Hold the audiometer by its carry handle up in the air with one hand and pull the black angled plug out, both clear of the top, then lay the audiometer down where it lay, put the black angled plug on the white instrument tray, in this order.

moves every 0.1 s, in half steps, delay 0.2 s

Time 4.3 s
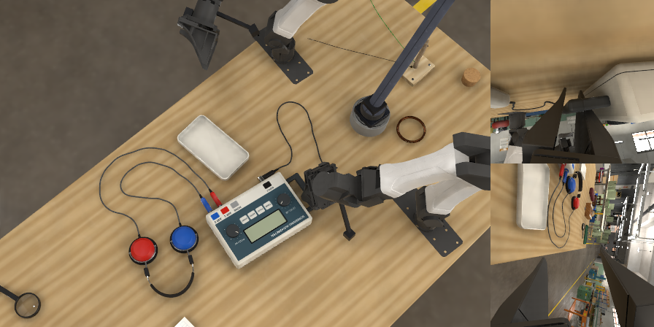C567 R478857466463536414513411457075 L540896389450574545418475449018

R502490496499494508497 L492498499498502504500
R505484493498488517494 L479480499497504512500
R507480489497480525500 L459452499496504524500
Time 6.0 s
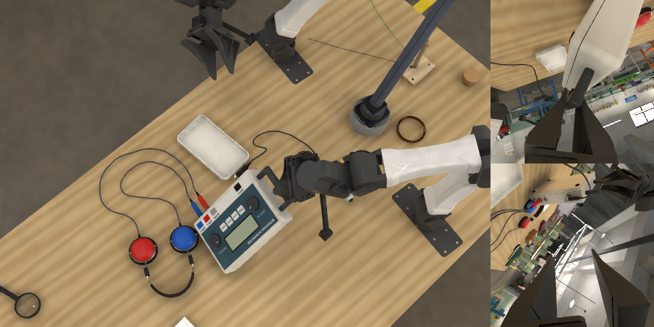C567 R491844449501513401583445493053 L518851375436566539424454453015

R530492464496474531497 L475372527505510532494
R529494462497474532500 L480354539506510546494
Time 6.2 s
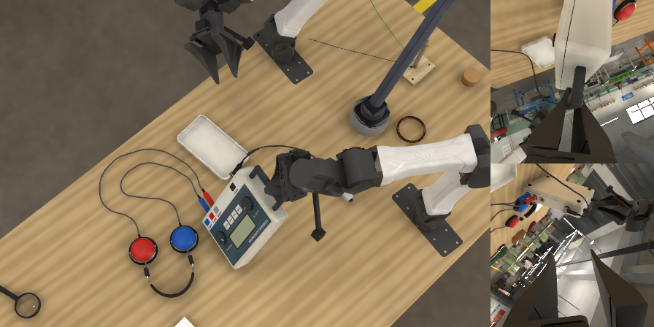C567 R493843446507511401590455501050 L514844374436567538424455452012

R526494462497476532497 L482336552508512555500
R526492462496476534500 L495322565508514555500
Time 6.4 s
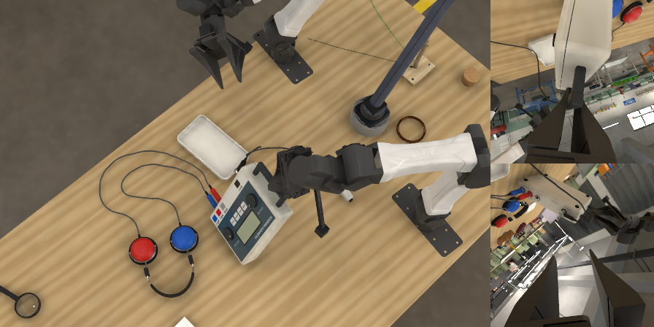C567 R498842441517512402594467512047 L517842377439568541423461450012

R525488460494474535500 L507310571512514554500
R523492462496474534500 L507300571513512556500
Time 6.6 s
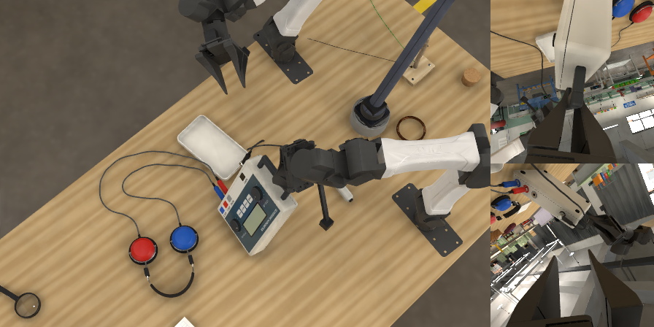C567 R500842438522513403595474518044 L520841380441569543422464449012

R526496465497476532495 L501300566513510559500
R529498465496476534500 L489312557512508561500
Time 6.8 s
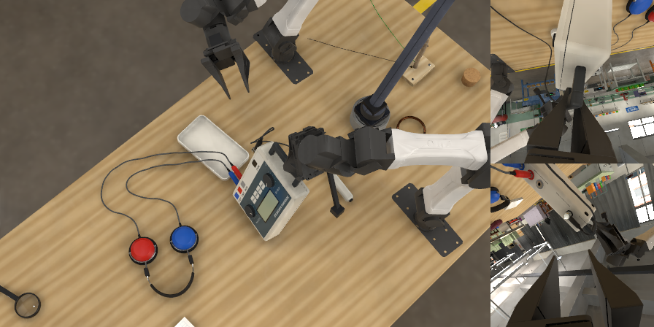C567 R502841434529513405595486527044 L527836386445570546420472448012

R529498465496474534497 L477330546510508561500
R527502466496474531500 L465350530
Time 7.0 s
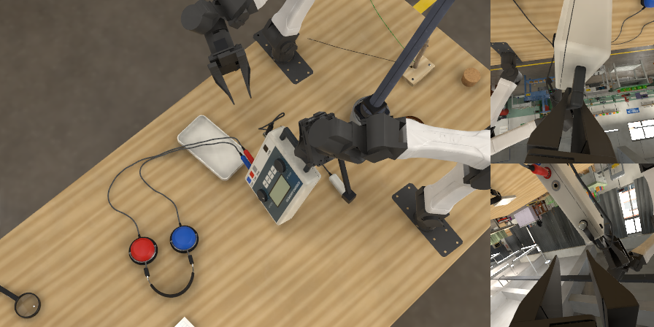C567 R505840430536516408593500537039 L533828393447569550419476446012

R524502469496474531500 L457366516504508563500
R522502476498478527500 L449376509
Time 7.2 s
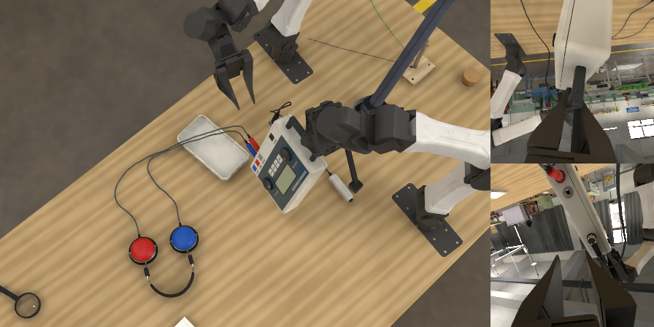C567 R507840427541519411590508543036 L534825395447568551419477446012

R516502482499484521500
R511502491500490513500
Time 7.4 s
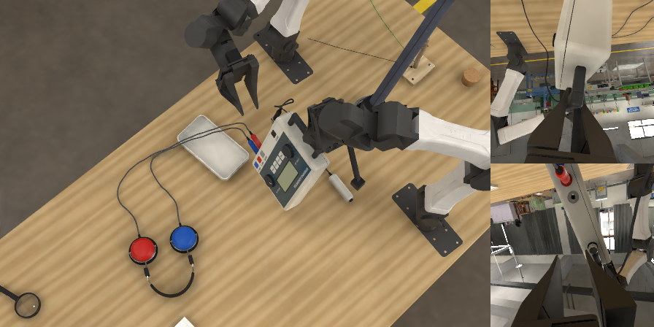C567 R510841424546522414585518550036 L535825395447568551419477446012

R505502496
hold
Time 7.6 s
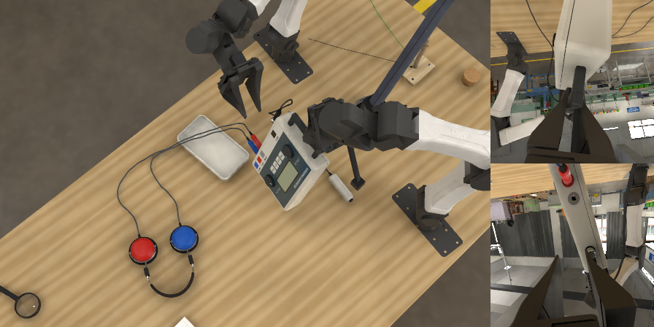C567 R511841422548524416581523553036 L535825395447568551419477446012

hold
hold
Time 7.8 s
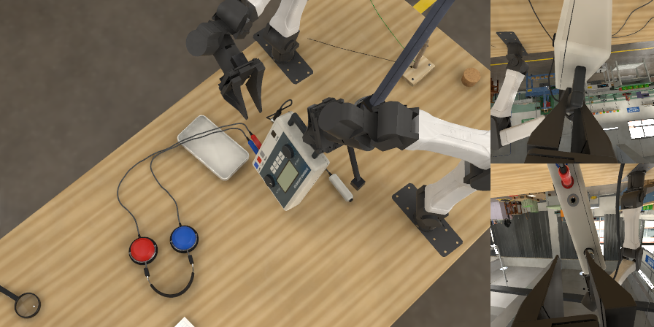C567 R511840422549524416581524554036 L535825395447568551419477446012

hold
hold
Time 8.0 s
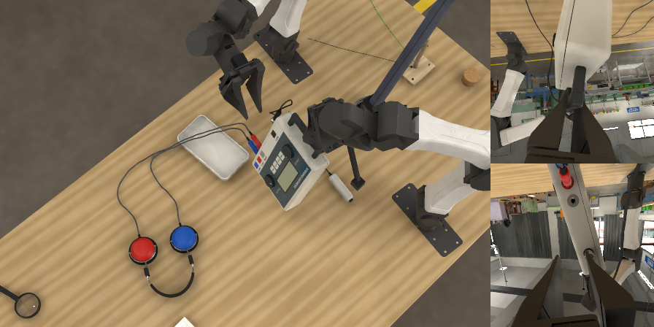C567 R511840422549524416581524554036 L535825395447568551419477446012

hold
hold
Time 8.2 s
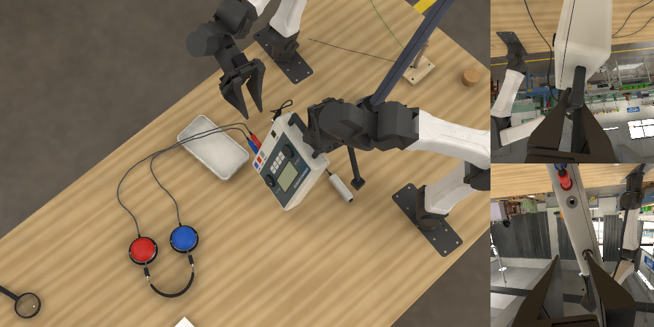C567 R511840422549524416581524554036 L535825395447568551419477446012

hold
hold
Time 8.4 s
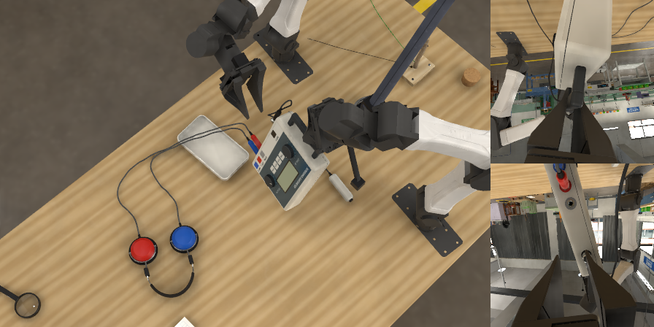C567 R511840422549524416581524554036 L535825395447568551419477446012

hold
hold
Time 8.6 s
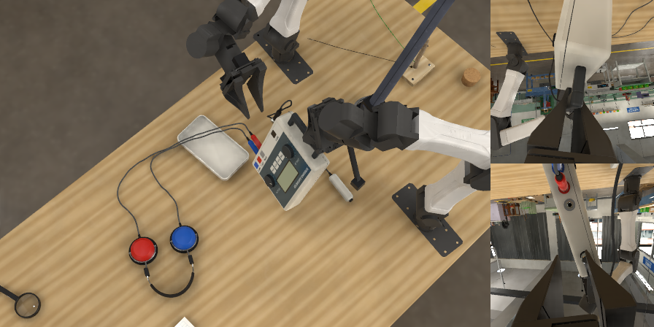C567 R511840422549524416581524554036 L535825395447568551419477446012

hold
R504502502
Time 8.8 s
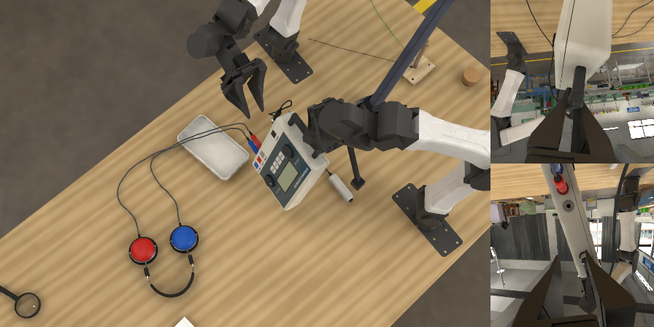C567 R511840422549524416581524554036 L535825395447568551419477446012

R512496499498500501500
R521490494
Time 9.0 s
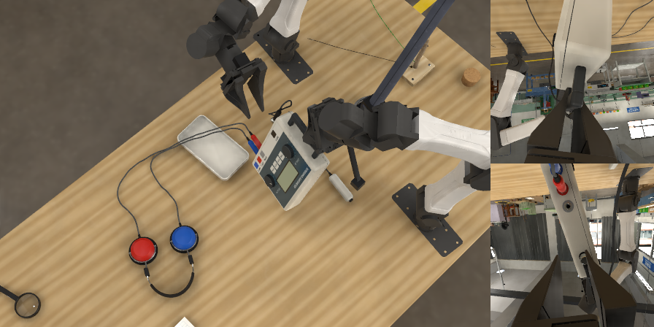C567 R511841422549524416581524554036 L535825395447568551419477446012

R532484485495500504500
R537480479494502505500
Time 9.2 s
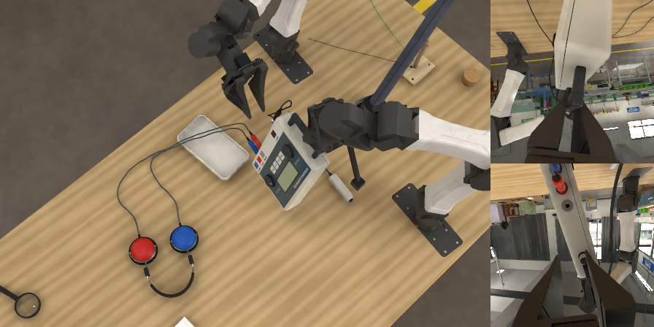C567 R512840422549524416581525554036 L535825395447568551419477446012

R540482474491502505500
R539484469491502505500
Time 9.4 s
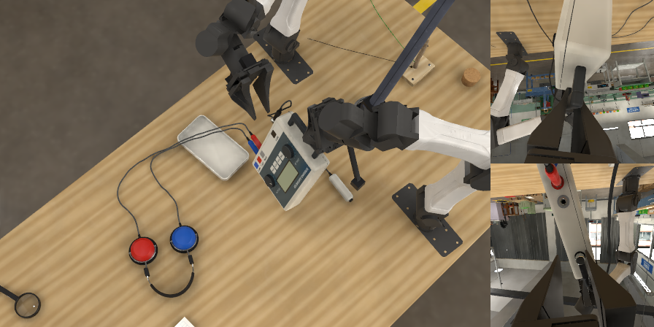C567 R515838420548523416580527553036 L535825395447568551419477446012

R532490470492502503500
R523494474494502502500
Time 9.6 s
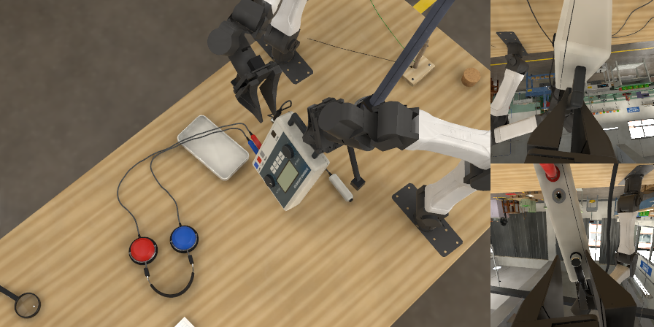C567 R519836417547522415580530552036 L535825395447568551419477446012

R513498485
hold
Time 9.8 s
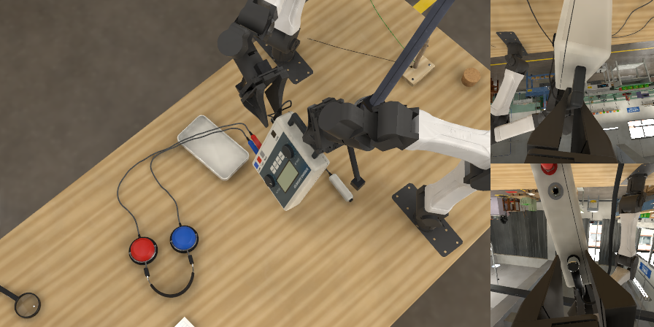C567 R522836414546521414580532551036 L535825395447568551419477446012

hold
R503498500498498501464
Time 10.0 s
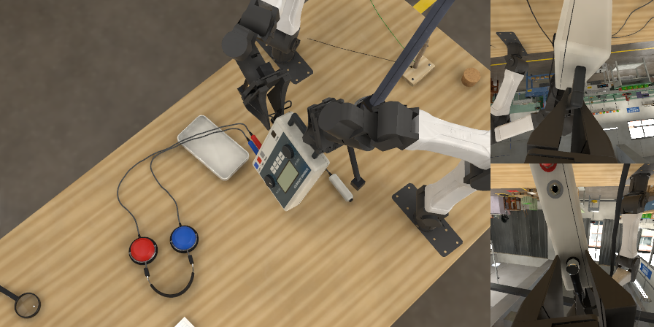C567 R523836413545520413581532550036 L535825395447569550419477446012

hold
hold
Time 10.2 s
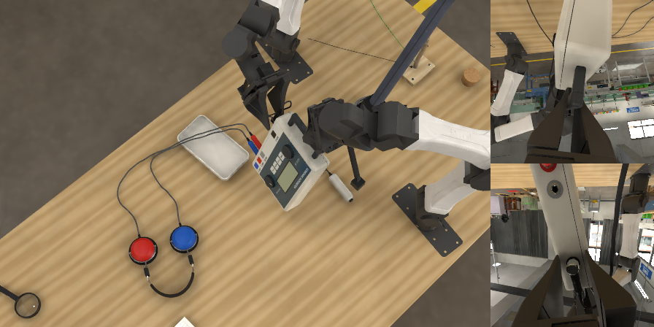C567 R523835413545520413581532550036 L535825395447569550419477446012

hold
hold
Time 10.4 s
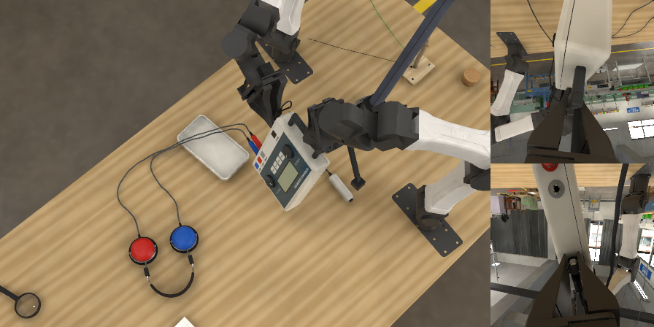C567 R523835413546520413580533550015 L535825395448569550419477446012

hold
R495502507508506501500 L455380497502504562500
R487506515519512505500 L462384484500500558500
R480508523528516506500 L468390472496496556500
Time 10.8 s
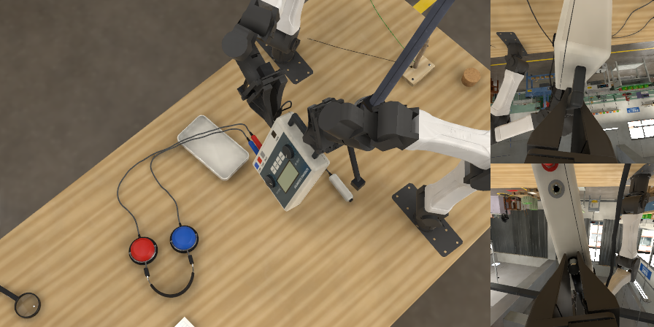C567 R523835413545520413580533550015 L535825395447569550419477446012

R472512529531520507500 L472396458492490552500
R467520536533524507500 L480406445489486547500
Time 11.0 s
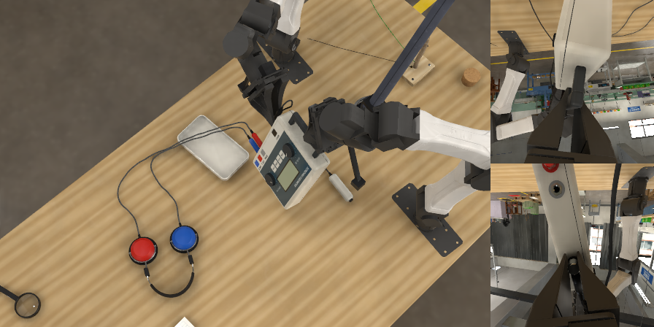C567 R523835414543526414580532550015 L535824395447568551419478446012

R465528543539528508500 L489418430484482541500
R458536550545532508500 L497426418480476536500
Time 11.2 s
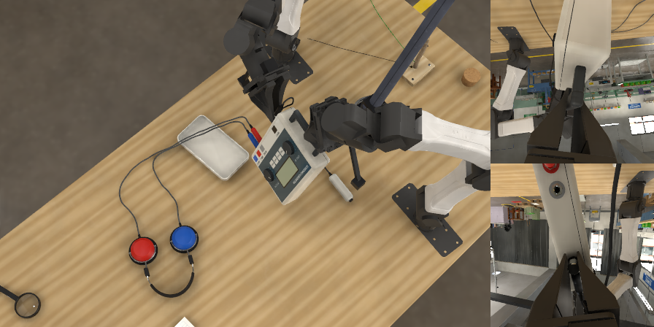C567 R522832415541531414580532550015 L535823395446566553419477446012

R454542561549536510500 L504430411476472534500
R451544574551540511500 L514430401471466528500
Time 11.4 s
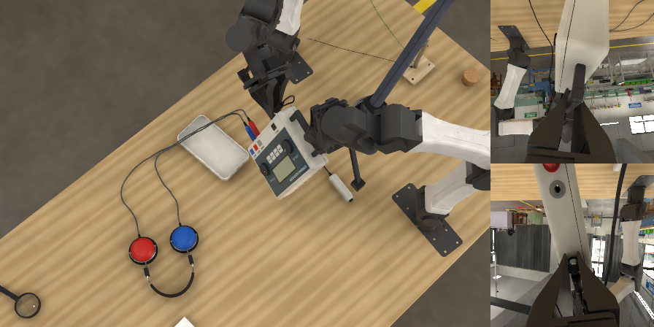C567 R521830416538536415581533549015 L535823394446565553419477446012

R447550582555542512500 L520428393470464523500
R442558588555544512500 L527426382468460520500
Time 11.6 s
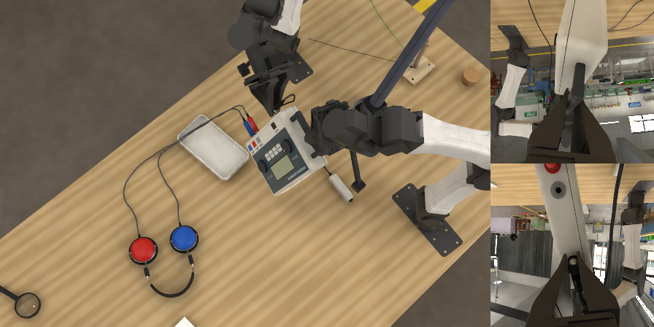C567 R521829417534541415581533549015 L535823393446565553419477446012

R436570596558546513500 L529426381466458521500
R441576594555542508500 L523426393
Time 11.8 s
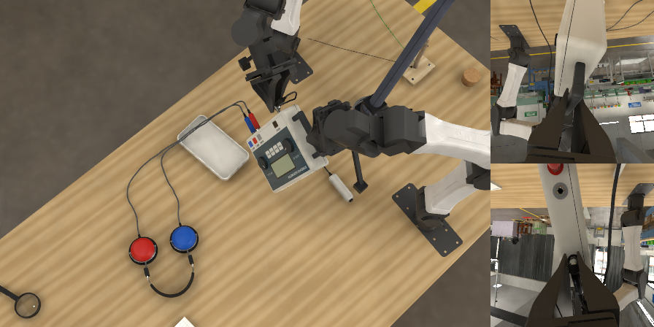C567 R521826418532545416581534548015 L536821392446566553419478445012

R468540563532522505500 L498414443
R485508530 L472402484488502550495
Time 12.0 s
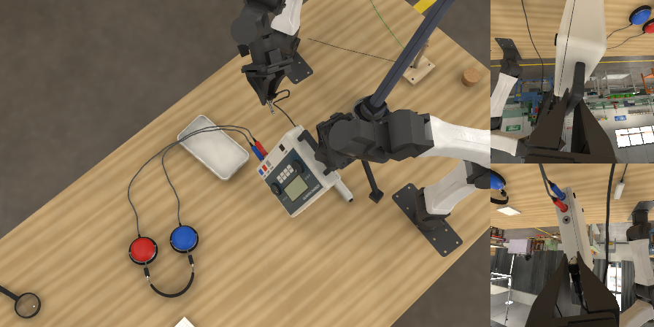C567 R514834428516562423587528540015 L544824378448578535427480434010

L454396503494508558494
L445398505496510559494
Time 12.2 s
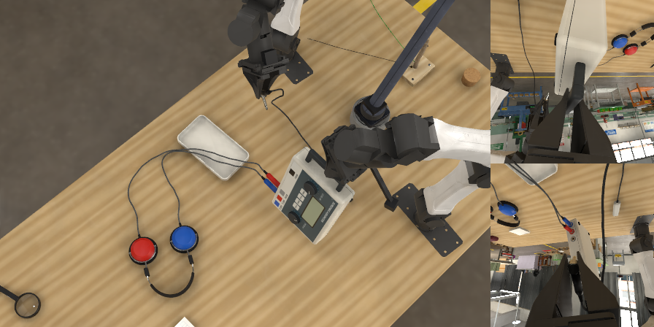C567 R513836431513566426588526539015 L547825375450581531428482433012

hold
hold
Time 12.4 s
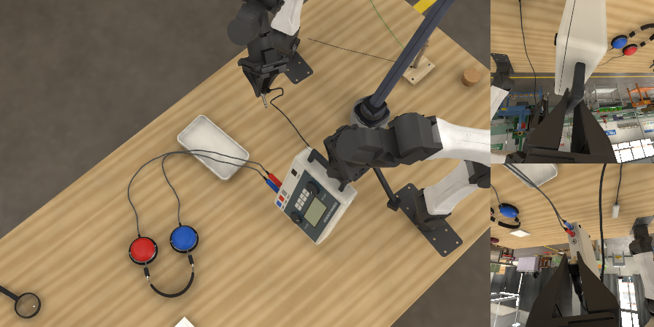C567 R513836431513566426588526540015 L547824375450581531428481433012

L447410503
hold
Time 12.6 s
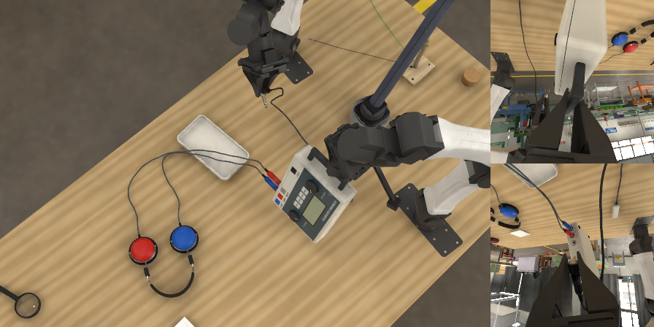C567 R513836431513566426588526540015 L547823376449580532428480434012

hold
R482500504505500509500 L426410497488510560500
R468506502511498517500 L403410492483512566500
R456516499516496523500 L371414484479516574500
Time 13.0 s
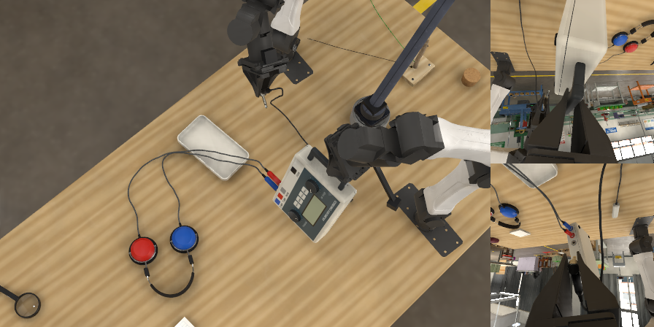C567 R513836431513567427588527540015 L547823376449580532428480434012

R448522498519492528500 L347416480478520578500
R445528498523492530500 L339416479473522579500
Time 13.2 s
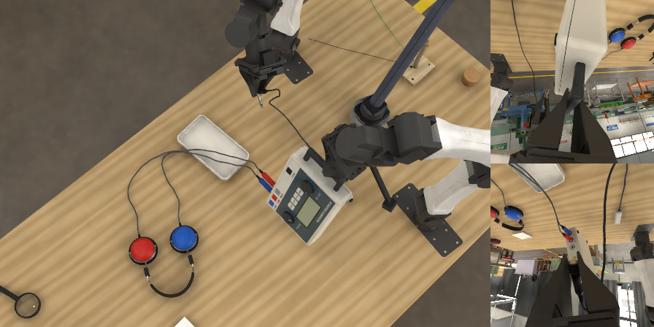C567 R508838431508572431585532543015 L541824374445578530427473437012

R444532496525492532500 L339412476474522581500
R445538498522492531500 L342408474476520580500
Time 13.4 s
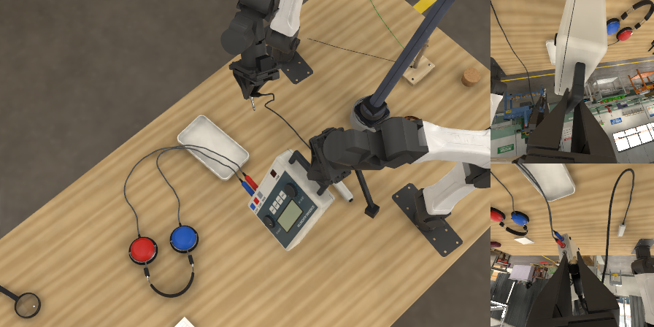C567 R504840431505576435581535547015 L534826373443576530426468441012

R448540498522492531500 L345402474478518578500
R455548497523490530500 L343396475478518578500
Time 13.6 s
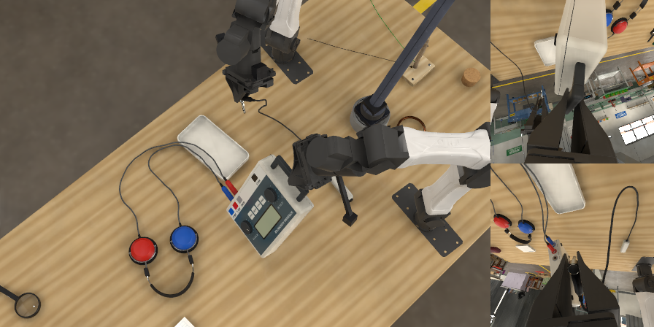C567 R499844431498582442576539552015 L524830371440574529426461446012

R455554497525492532500 L352396476479518577500
R459560496525492532500 L386408485483516569500
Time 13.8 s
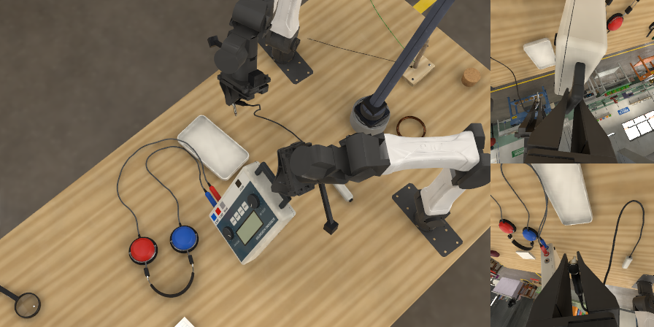C567 R494847431491585448570542557015 L515835369438573529425457449012

R461560495523490530500 L431422496488510555500
R462564497523490530500 L465434504494506541500
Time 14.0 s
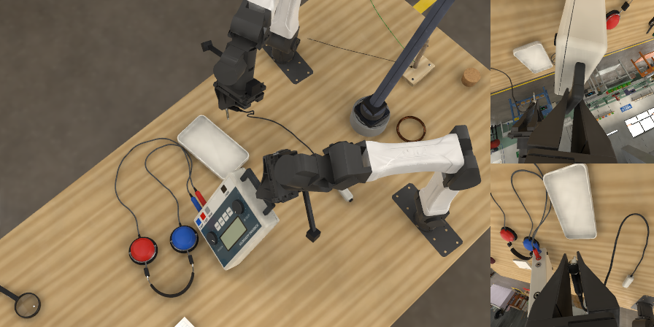C567 R490853431483588455564544563015 L508840368437572530425454452012

R462566497523490530500 L484452505499502528500
R472560497520492525500 L499482511504502515500
